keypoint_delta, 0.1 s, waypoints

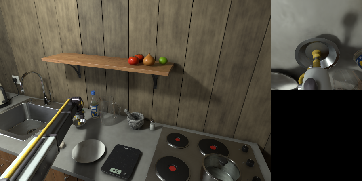R -411 737 1050, 0 100 0, 9 0 100, 0. Camera 761, 1 40 92, 100 -2 0

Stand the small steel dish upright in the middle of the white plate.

R500485499
